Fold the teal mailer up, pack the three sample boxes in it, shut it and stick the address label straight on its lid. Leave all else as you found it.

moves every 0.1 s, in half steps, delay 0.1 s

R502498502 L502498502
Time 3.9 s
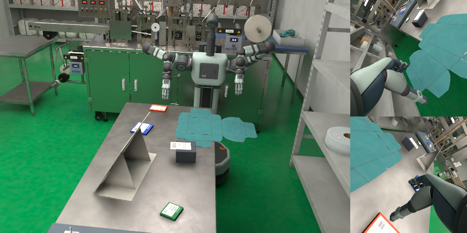C527 R495721774500600500491500400080t513490603i518589604m503590605r489590602e455656849 L614705767499600500509500600081t513510603i518411604m503411605r489410602e672640822

Rt500499500i500502500
Rt500493497i500508496m500505498r500502499
Rt499486492i500515491m500512493r500508496
Rt500482488i500518488m500514491r500515490
Rt500486489i500516488m500513490r500516489
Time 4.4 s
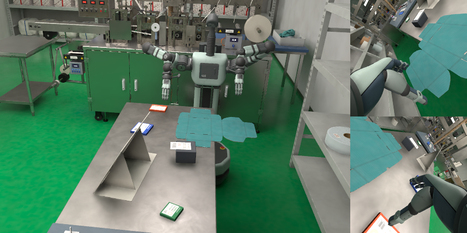C527 R495721775500600500491500400080t512480599i518597600m503598601r489595600e455656849 L614705767499600500509500600081t513510603i518411604m503411605r489410602e672640822

Ri500507493m500511492r500510492
Rt500497496i500506493m500507494r500507494
hold
Rt501500500i500501499m500499501r500501500
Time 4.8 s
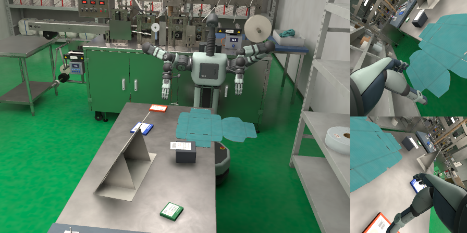C527 R495721775500600500491500400080t512469589i518609591m503610591r489609589e455656849 L614705767499600500509500600081t513510603i518411604m503411605r489410602e672640822

R485512519497502495500t500503504i500496503m500495504r500496503
R461530546495504487500t500504503i500497502m500499501e450606567
R444544567494506482500t500514509i500491505m500495502e444666592
R441548571494506480500t500501501i500499501m500498501
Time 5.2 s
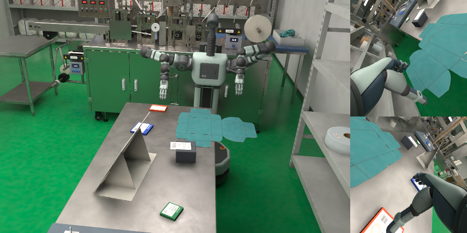C527 R490725780506600498489498401080t513472592i517606593m503608593r489606591e450665856 L614705766499600500509500600081t513510603i518411604m503411605r489410602e672640822

R442546567494508482500t500504502i500496502m500497501e500676600
R446548568494508480500t500516507i500489505m500494503e527654607
R456538558495506487500t500497499i500501500m500502500e535598590
R478518532497504493500t500504502i500498501m500499501
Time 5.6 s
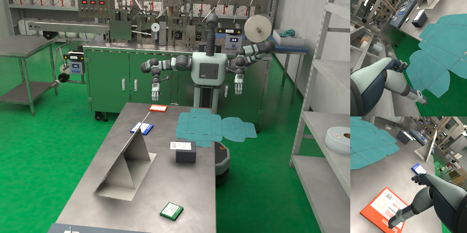C527 R477735794520598492483496402080t513484599i517597597m503602596r489606591e449703877 L613705767499600500509500600081t513510603i518411604m503411605r489410602e672640822

R496504509t500489494i500508496m500503499
Ri500505497
hold
L502500502
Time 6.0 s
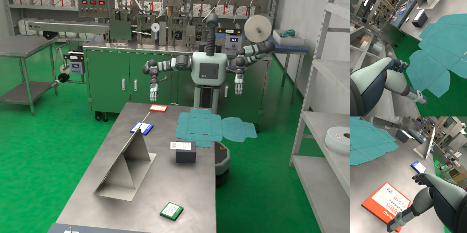C527 R476736796521597492482495402080t513475595i518605594m503605595r489606591e452708884 L614705767499600500509500600081t513510603i518411604m503411605r489410602e672640821

hold
R502494502
hold
hold
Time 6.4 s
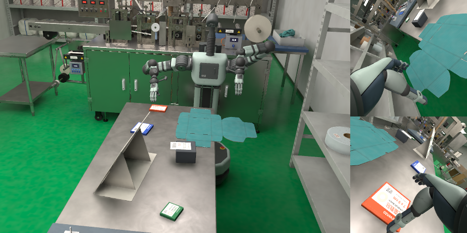C527 R476736796521597492482495402080t513473594i518605594m503606595r489606591e452708883 L614705767500600500509500600081t513510603i518411604m503411605r489410602e672640821

hold
R502526502e504502517
R501552504e510506527
R499566506
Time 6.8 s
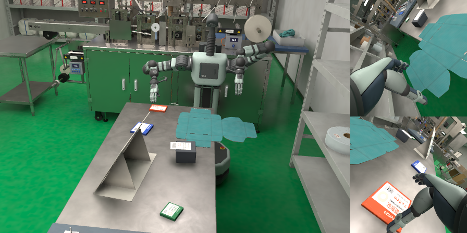C527 R476740796521597492482496402080t513473594i518605594m503606595r489606591e452708884 L614705767499600500509500600081t513510603i518411604m503411605r489410602e672640821

R500560502
R502552500
R502540502
R502522502
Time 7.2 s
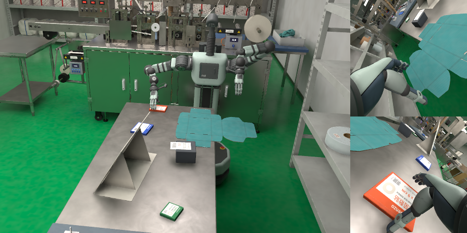C527 R475752797521597492482496402080t513473594i518605594m503606595r489606591e454711889 L614705767499600500509500600081t513510603i518411604m503411605r489410602e672640821

hold
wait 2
R502500500
R502504500
R502508502
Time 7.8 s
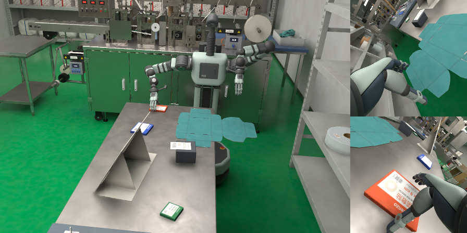C527 R475754797521597492482496402080t513473594i518605594m503606595r489606591e455713890 L614705767499600500509500600081t513510603i518411604m503411605r489410602e672640821

R502510502
R502510502
R502510502
R502510500
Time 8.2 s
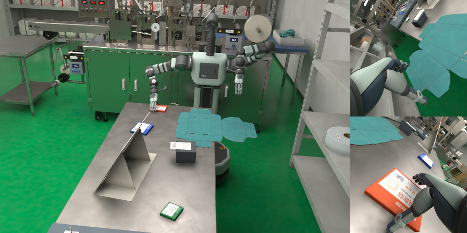C527 R475756797521597492482496402080t513473594i518605594m503606595r489606591e456713891 L614705767499600500509500600081t513510603i518411604m503411605r489410602e672640821

R502498502
hold
hold
hold
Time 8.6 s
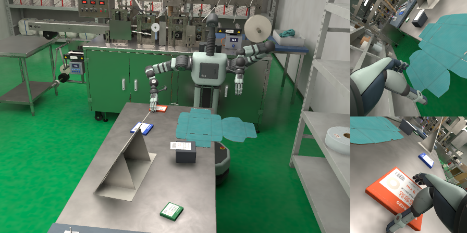C527 R475757797521597492482496402080t513473593i518605594m503606595r489606591e456713891 L614705767499600500509500600081t513510603i518411604m503411605r489410602e672640821

hold
hold
R500490498t500501500r500501500
R500484498t500505503i500496503m500496503r500497503
R500486500498498500500i500495504m500495504r500496503
